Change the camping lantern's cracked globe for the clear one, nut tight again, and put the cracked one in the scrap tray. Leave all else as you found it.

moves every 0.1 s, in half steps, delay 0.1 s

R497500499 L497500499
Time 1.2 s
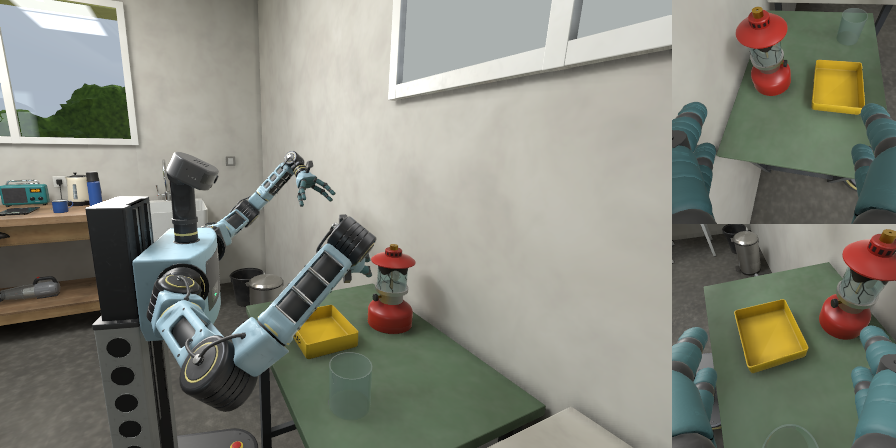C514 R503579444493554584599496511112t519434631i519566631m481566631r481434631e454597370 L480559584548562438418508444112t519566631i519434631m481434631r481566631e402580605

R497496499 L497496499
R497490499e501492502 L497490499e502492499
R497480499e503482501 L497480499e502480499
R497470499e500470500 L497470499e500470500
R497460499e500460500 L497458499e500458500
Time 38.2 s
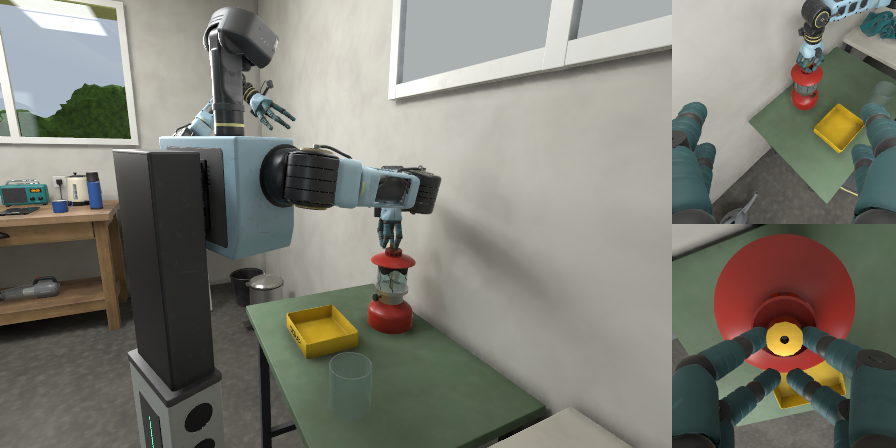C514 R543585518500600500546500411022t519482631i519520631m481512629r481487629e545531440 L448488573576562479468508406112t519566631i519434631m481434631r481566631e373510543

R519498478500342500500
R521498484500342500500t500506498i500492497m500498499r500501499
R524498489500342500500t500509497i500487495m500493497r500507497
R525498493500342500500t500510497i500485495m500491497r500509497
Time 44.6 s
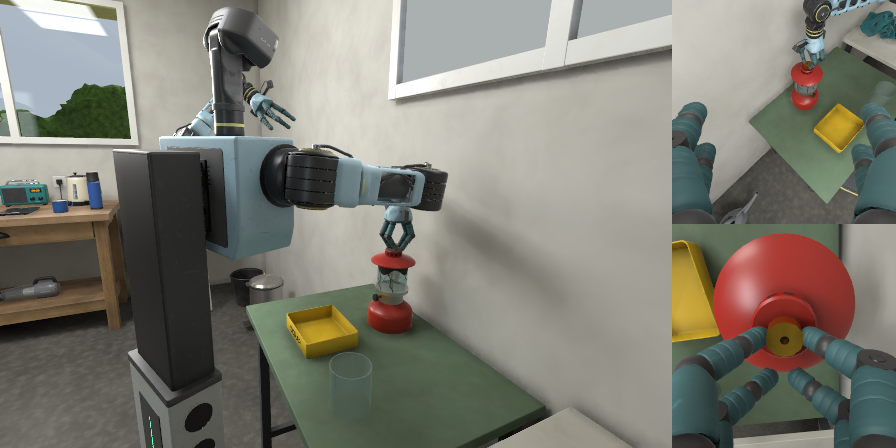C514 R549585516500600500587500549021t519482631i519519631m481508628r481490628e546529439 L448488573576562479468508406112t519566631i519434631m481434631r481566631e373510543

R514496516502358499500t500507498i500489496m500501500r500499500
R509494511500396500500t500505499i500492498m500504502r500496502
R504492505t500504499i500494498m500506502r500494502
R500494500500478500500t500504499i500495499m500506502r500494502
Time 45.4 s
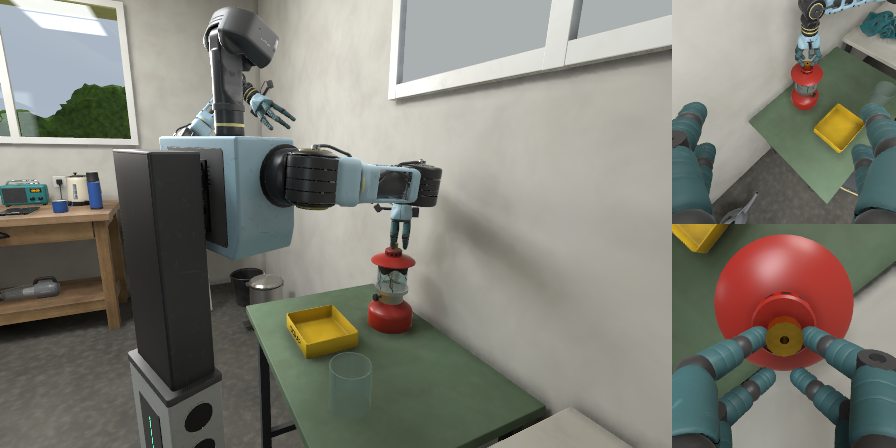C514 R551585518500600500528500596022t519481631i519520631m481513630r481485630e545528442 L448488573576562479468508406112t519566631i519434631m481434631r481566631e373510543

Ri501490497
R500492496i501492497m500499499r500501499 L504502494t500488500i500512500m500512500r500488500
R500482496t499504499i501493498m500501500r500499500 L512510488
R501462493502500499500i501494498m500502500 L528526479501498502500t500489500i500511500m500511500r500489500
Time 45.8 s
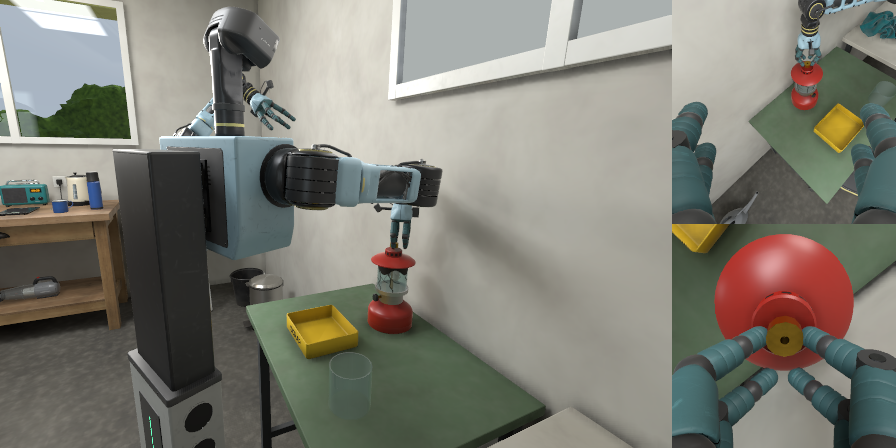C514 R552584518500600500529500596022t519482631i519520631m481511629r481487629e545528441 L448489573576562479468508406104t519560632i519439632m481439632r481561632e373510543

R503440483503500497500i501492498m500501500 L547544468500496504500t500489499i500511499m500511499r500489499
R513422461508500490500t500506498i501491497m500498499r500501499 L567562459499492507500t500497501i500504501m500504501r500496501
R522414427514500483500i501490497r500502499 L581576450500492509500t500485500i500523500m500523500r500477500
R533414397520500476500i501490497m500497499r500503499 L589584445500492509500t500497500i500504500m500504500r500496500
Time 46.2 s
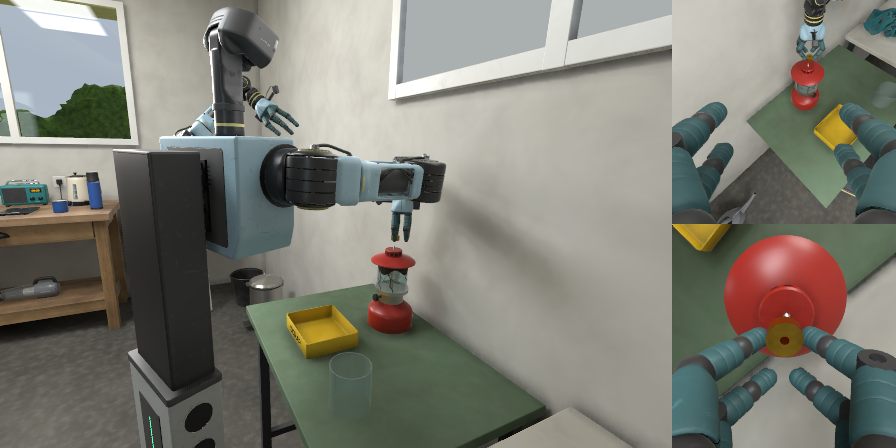C514 R553575515503600502528497596022t518482631i519520631m481511629r481487629e549523435 L456496568575564481470506405083t519549632i519450632m481450632r481550632e371513542

R536416381523500472500t500507498i501489496 L594588440499492507500t500498499i500502499m500502499
R538416375524500470500i501488496m500498499 L596590439499492507500r500505499
R538416375524500470500i501489497m500499500 L595590442499490507500
R536416376524500470500t500506498i501490497 L594590445499490507500
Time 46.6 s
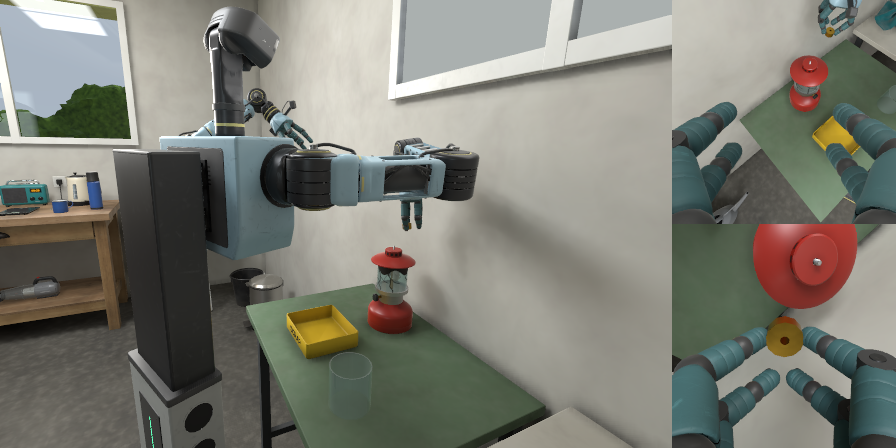C514 R559561498519597516526480594021t518482631i519519631m481509628r481489628e557519410 L471511560572567484474505403073t519545631i519456631m481456631r481545631e373516544

R539416377523500468500i501491497m500501500r500499500 L594592445500490509500i500499500m500499500e540508517
R538422380524502470500t500505499m500502501r500499501 L593592443501492508500
R536424385522502470500i501492498r500498501 L593590443501492508500
R530436401517502475500 L593590443501492506500
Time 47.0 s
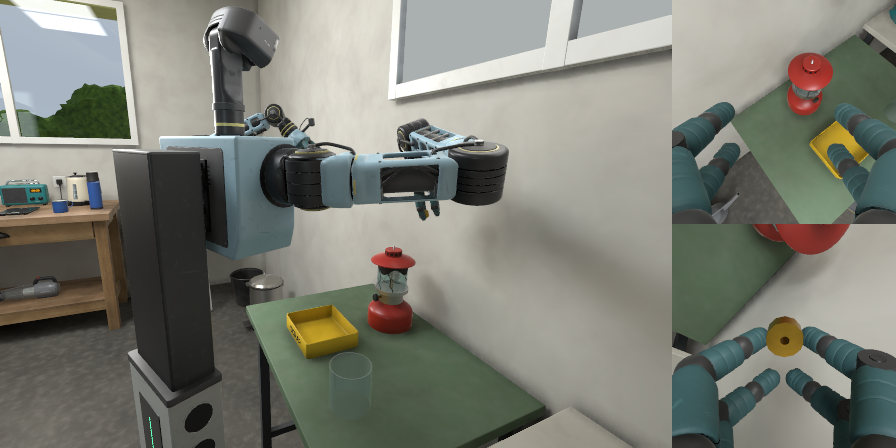C514 R566548479535589529521462590022t518482631i519519631m481510628r481488629e555517386 L487526551569571488479503402074t519545631i519455631m481455631r481545631e380518546

R522452427513500481500t500505499m500502501 L594590445499490507500
R514470454508500488500t500503499i501494498m500503501r500497501 L594592447499490507500
R507484477i501495498m500504501r500496501 L594592447499490507500
Ri500496499r500496501 L594590447501490506500e595514507
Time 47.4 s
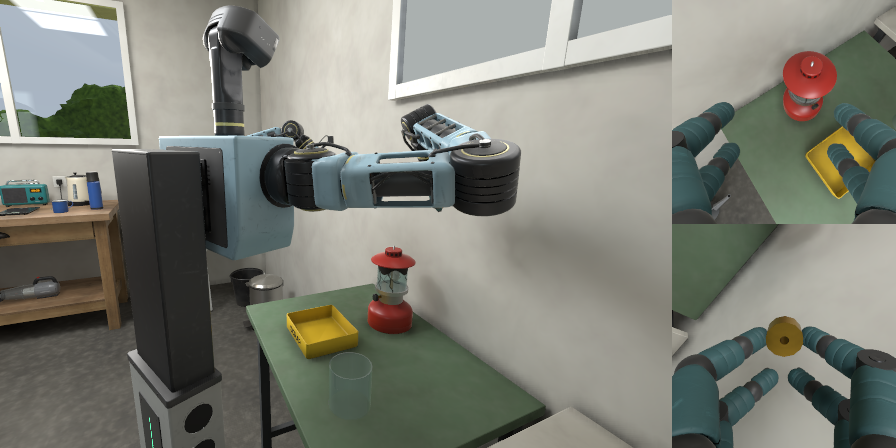C514 R570540467545582535517453587022t518481631i519520631m481512630r481486630e551518375 L504543542566575491485501401074t519545631i519455631m481455631r481545631e393521549

Rt500503499i500497499m500503501 L594590445501490508500e597510502
Rt500505499i500493498m500498500r500502500 L594590445501490508500
Rt500507498i500489496m500494498r500506498 L594590445501490508500
Rt500508497i500487496m500492497r500507497 L594590445501490506500
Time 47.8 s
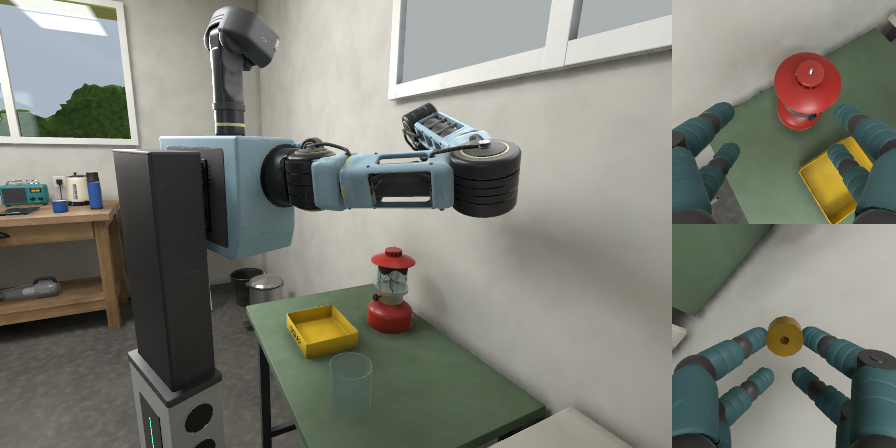C514 R570540467545582535517453587022t518482631i519520631m481513630r481485630e551518374 L517556534563578494489501401074t519545631i519455631m481455631r481545631e410523549

Rt500506498i500489497m500496499r500504499 L592590446499490507500
Rt500505499i500492498m500501501r500499501 L590584446501492506500
Rt500503499i500494498m500504501r500496501 L588574447500494504500
Ri500495498m500505501r500495501 L576558455
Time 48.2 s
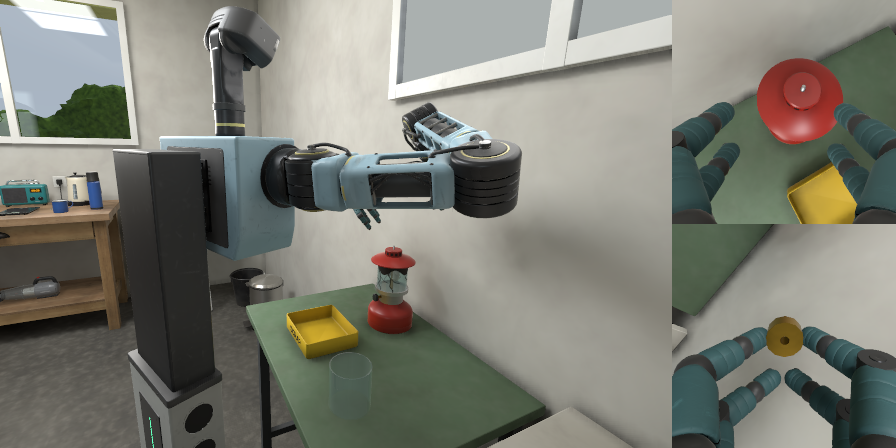C514 R570540466545582535517453587022t518481631i519520631m481510629r481488629e551518374 L535572524559581496494500400074t519545631i519455631m481455631r481545631e427527544

R496498500t500503499i500496499m500505501r500495501 L559538465
Rm500503501r500497501 L536522477502498499500
Rt500506498i500491497m500497499r500503499
Rt500509497i500486495m500491497r500509497
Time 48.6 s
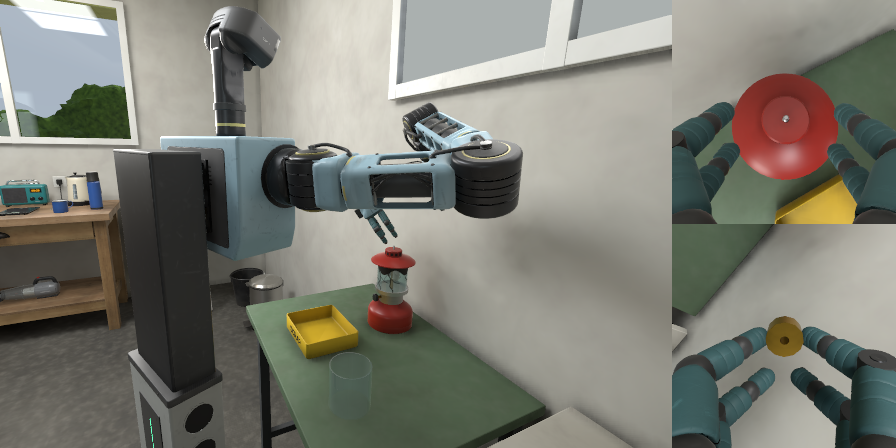C514 R570540466545582535517453587023t518481631i519520631m481514630r481484630e551518374 L543577520559581497495500400074t519545631i519455631m481455631r481545631e436530540

Rt500510496i500484494m500490496r500510496
Rt500510497i500485495m500493497r500507498
Rt500508498i500487496m500499500r500502500
Rt500506498i500489497m500502501r500498501
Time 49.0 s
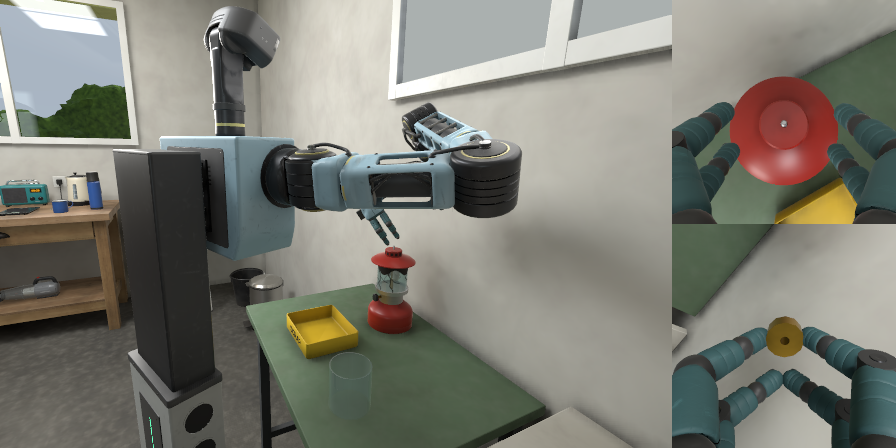C514 R570540467545582535517453587021t518482631i519519631m481506627r481492627e551518374 L543578520559581497495500400074t519545631i519455631m481455631r481545631e436530540

Rt500505499i500491498m500504502r500496502
R494498501t500504499i500493498m500505502r500495502
R492498501t500503500i500495499m500506502r500494502 L494496501
Ri500496499m500505502r500495502
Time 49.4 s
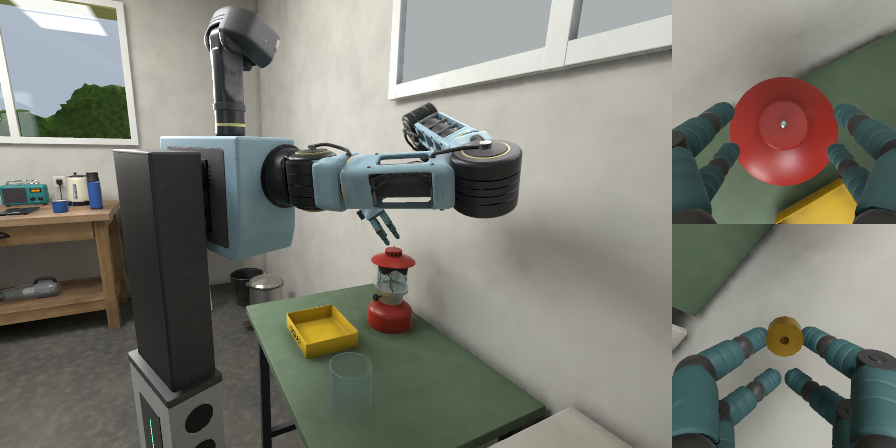C514 R570540467545582535517453587022t518481631i519520631m481511629r481487629e551518375 L543578520559581497495500400074t519545631i519455631m481455631r481545631e436530540

Rt500503499m500504501r500495501
Ri500497499m500503501
Rt500502499
Rt500503499
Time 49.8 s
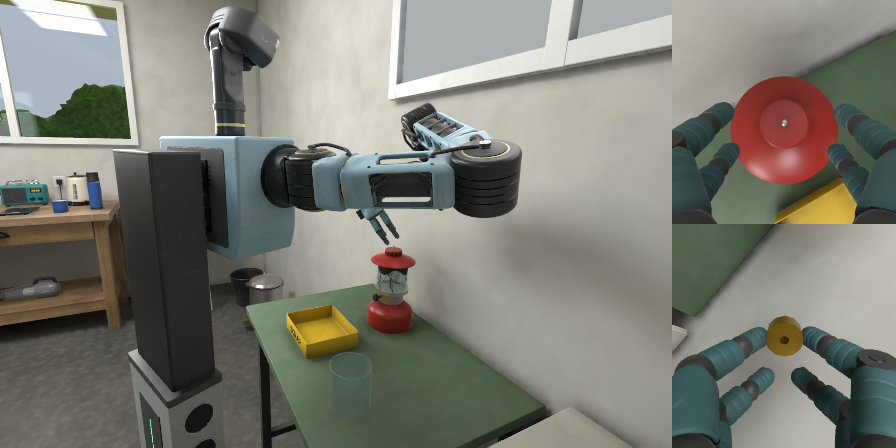C514 R570540467545582535517453587023t518481631i519520631m481514630r481483630e552518375 L543577520559581497495500400074t519545631i519455631m481455631r481545631e436529540

Rt500505499i500492498m500497499r500503499
Rt500507498i500489497m500494498r500507498 L500504500
L506512499
Rt500506498i500491497m500498499r500503499 L514526498
Rt500504498i500493498m500501500r500498500 L524540496
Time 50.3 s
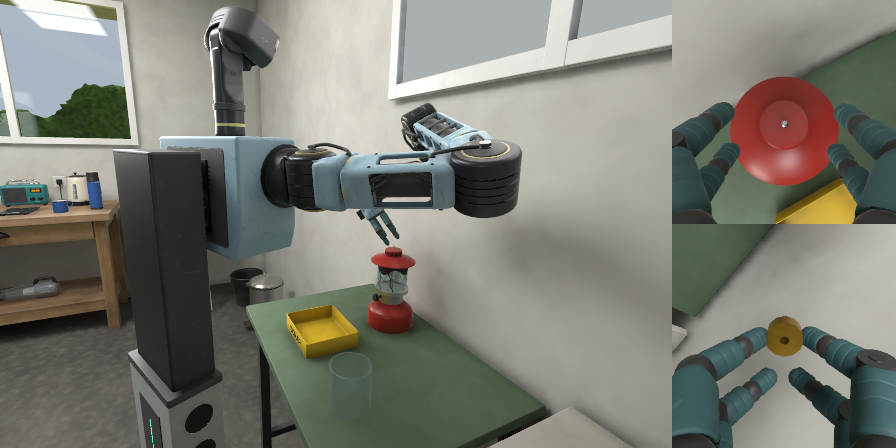C514 R570540467545582535517453587022t518482631i519519631m481510629r481488629e552518375 L544579520559581498495500400074t519545631i519455631m481455631r481545631e437530539

Rt500503499i500495498m500503501r500496501 L527544497
Rm500504501r500496501 L525540497t500496500i500503500m500503500r500497500
Rt500505499i500493498m500501500r500500501 L519532498t500488500i500512500m500512500r500488500
Rt500508498i500489497m500495499r500505499 L514524498t500488500
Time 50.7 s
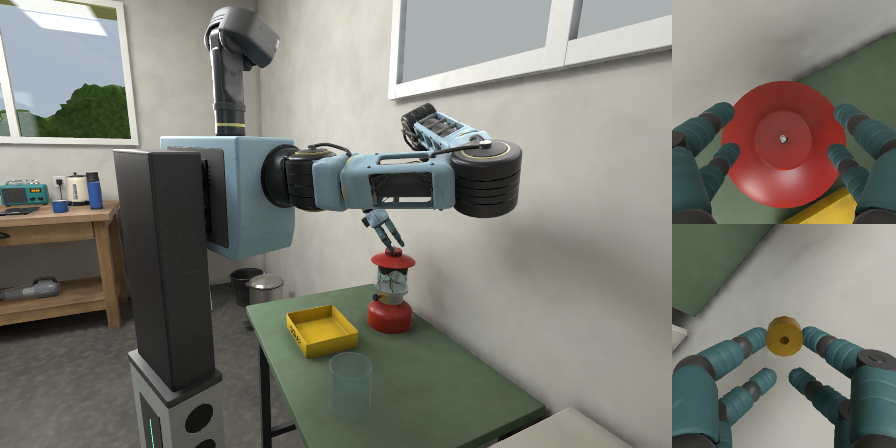C514 R570540467545582535517453587022t518481631i519520631m481513630r481485629e552518375 L548585519559581497495500400071t519543631i519456631m481456631r481544631e441534536

Rt500509497i500487495m500493497r500508497 Lt500488500i500511500m500511500r500488500
Rt500508497i500488496m500495498r500505498 L502506499t500498500i500502500m500502500r500498500
Rt500506498i500491497m500501500r500499500 Lt500494499i500510498m500510498r500490498
Rt500504499i499493498m500504502r500495502 Lt500489498i500518496m500518496r500482496
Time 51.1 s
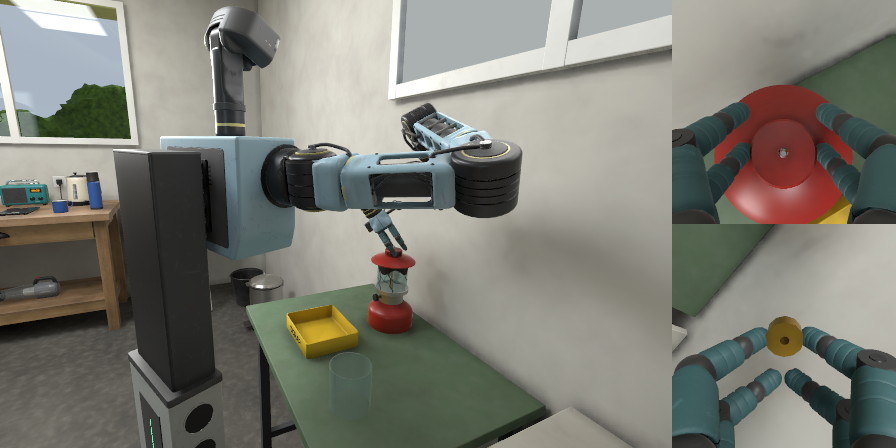C514 R570540467545582535517453587021t518482631i519519631m481507628r481491628e552518375 L550588519559581497495500400049t519532631i519466631m481465631r481534631e442535534

Rt500503499i499495498m500506502r500494502 Lt500484496i500525493m500526493r500474493
Ri499495499r500495502 Li500518495
Rm500504501 Lt500506502i500491503m500505500r500496500
Rt500505499i499492498m500499500r500501500
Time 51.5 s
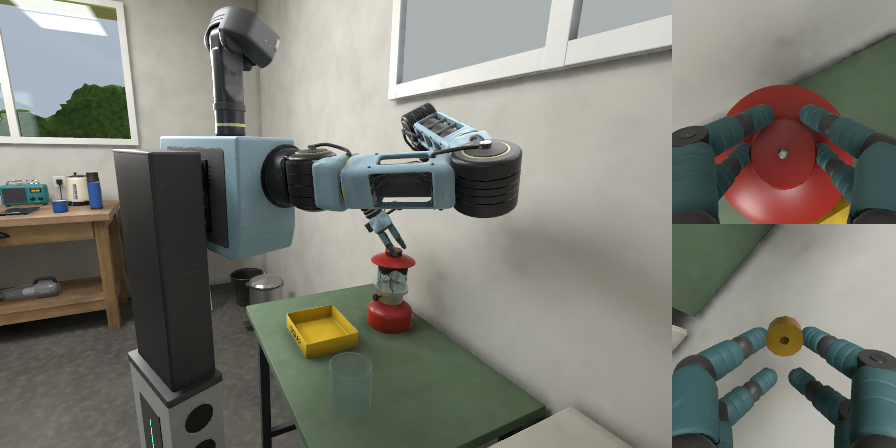C514 R570540467545582535517453587022t518481631i519520631m481512629r481485630e552518375 L550588519559581498495500400012t519517627i519488626m481467631r481532631e442535534

Rt500508498i499487496m500494498r500506498 Lm500507500r500495500
Ri499487496 Lm500509500r500493500
Rt500506498i499490497m500498499r500503499 L497494499r500492500
Rt500505499i499493498m500502501r500498501 L497484499m500510500r500491500
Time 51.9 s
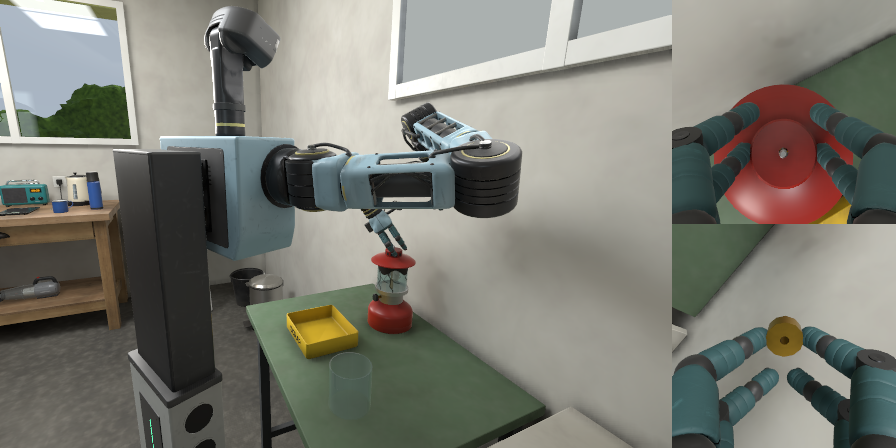C514 R570540467545582535517453587021t518482631i519519631m481508628r481489629e552518375 L550588519559581498495500400038t519527631i519473631m481467632r481533631e442535534

Rt500504499i499494498m500504501r500496501 L497466499m500511499r500490499
Rt500503499i499495498m500505501r500495501 L497442499m500512499r500489499
Ri499496499m500504501r500495501 L492418506m500512498r500488498
Rt500503499i499496499m500504501 L481400517m500513498r500487498
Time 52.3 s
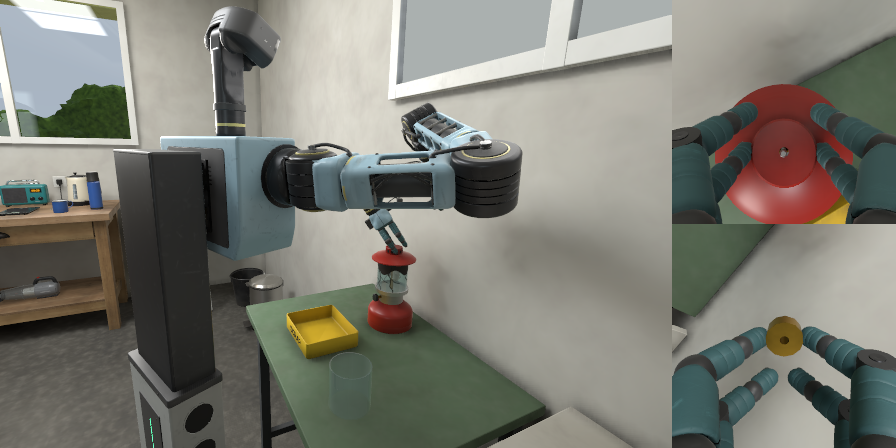C514 R570540467545582535517453587022t518481631i519520631m481513629r481485630e551518375 L550581519559581498495500400039t519528631i519472631m481468632r481533632e442531535

Rt500504499i499494498m500500501r500499500 L463404541m500514497r500486497
Rt500507498i499489497m500495499r500505499 L441432568r500485497
Rt500508497i499487495m500492497r500508497 L421470593m500515496r500484497
Ri499488497m500494498r500506498 L412506606500498500500m500516496r500484496
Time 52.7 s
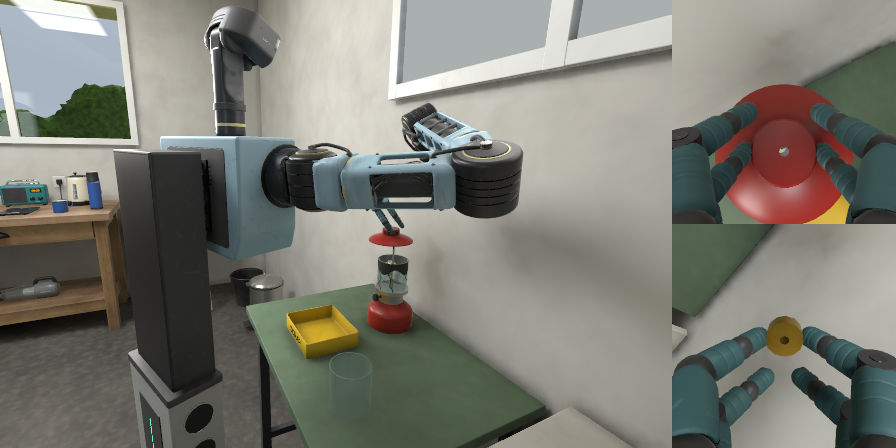C514 R570540466545582535517453587022t518482631i519519631m481512629r481486630e552518375 L544569526559581498495500400039t519528631i519472631m481468632r481533632e434526541

Rt500506499i499491498m500499500r500501500 L411536604498494501500m500517496r500483496
Rt500504499i499493498m500504501r500497501 L422568590500490500500m500517496r500482496
R497498499t500503499i499494498m500505502r500495502 L435596571500486500500m500518495r500481496
Ri499495498m500505501r500495501 L451618553500482500500m500519495r500481495
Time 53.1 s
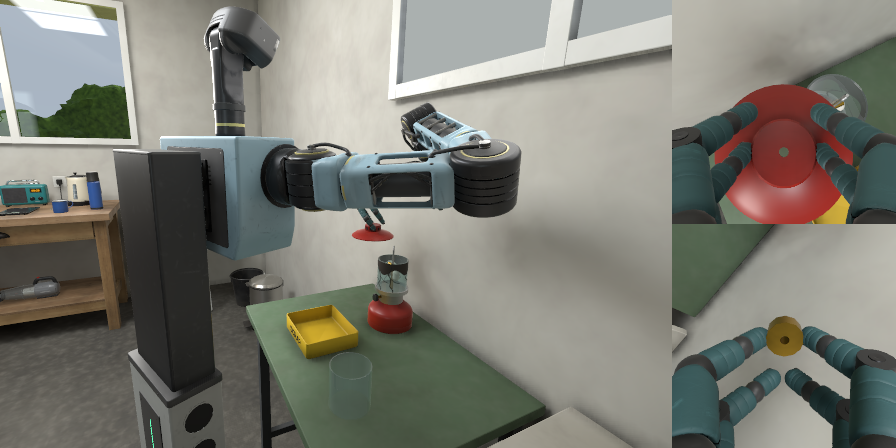C514 R569540467545582535517453587022t518482631i519520631m481510629r481488629e551518375 L531575543559580499499500400039t519528631i519472631m481468632r481532632e421531546

Rt500503499i499496498m500504501r500496501 L461630540500480500500m500520495r500480495
Ri499495499m500502501 L466636533501478502500m500520495r500479495
Rt500506498i499491497m500497499r500503499 L469638529501478502500m500521494r500479494
Rt500509497i499486495m500491497r500509497 L471638528500478500500m500522494r500478494
